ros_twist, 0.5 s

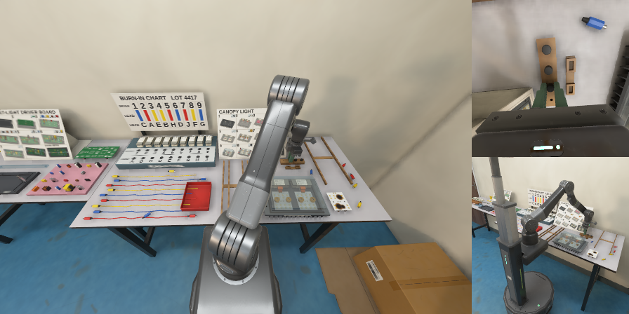R 572 -328 33, 0 0 -100, -100 -3 0, 14. Base. Head 0 45. Camera -86 -2 709, 71 0 -71, 0 -100 0

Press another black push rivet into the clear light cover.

twist: {linear: {x: -0.083, y: 0.050, z: 0.163}, angular: {x: 0.00, y: 0.00, z: 0.00}}
gripper: {position: 0.007}
cmd_vel: {linear: {x: 0.000, y: 0.000}, angular: {z: 0.000}}
head: {pan: 0.00, tilt: 0.00}
